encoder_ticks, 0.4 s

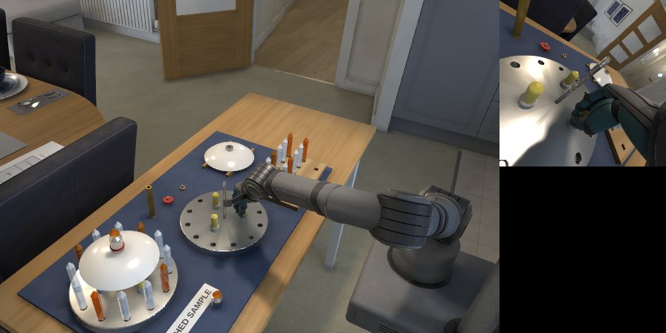R joints -79 59 -78 108 38 37 41, 515 69 885, 4 -1 -100, 69 -73 3, 5, tips 15 29 104, 21 39 102, 3 53 106. Torso joints 509. Base. Camera 143 774 1607, 36 -72 -59, -88 -47 4
1149,2722,1163,3281,2486,2464,2515,5,15,29,104,21,39,102,3,53,106,509,0,0,2048

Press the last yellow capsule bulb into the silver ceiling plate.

1149,2722,1163,3281,2485,2465,2517,28,14,16,103,23,58,104,4,65,105,509,0,0,2048
